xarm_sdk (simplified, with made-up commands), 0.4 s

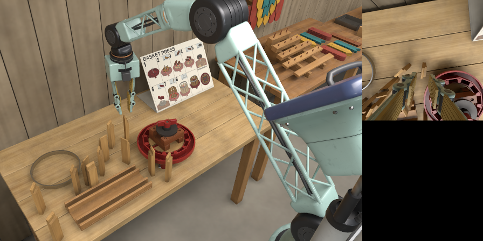R 906 92 210, -1 1 -100, -30 -95 -1, 32. Base. Camera -66 687 1096, 55 -53 -64, -66 -75 6
arm.set_servo_cartesian([905.6, 92.5, 209.7, -179.7, 0.7, -17.3])
arm.set_gripper_position(154)
base.move(0.0, 0.0, 0.0)

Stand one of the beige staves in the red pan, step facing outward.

arm.set_servo_cartesian([910.3, 88.1, 195.2, -179.8, 0.0, -18.0])
